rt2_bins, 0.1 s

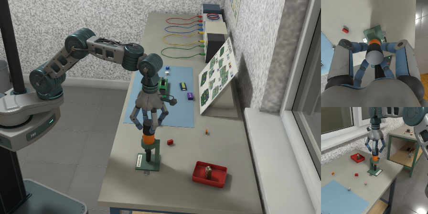R 631 157 204, 0 -1 -100, -68 -73 1, 53, tips 0 -36 156, 35 0 157, 0 36 157, -37 0 157. Camera 1153 -872 1059, -35 76 -56, 90 44 4

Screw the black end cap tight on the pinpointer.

0 128 128 135 128 128 128 161 128 128 128 128 128 128 128 128 128 128 128 128
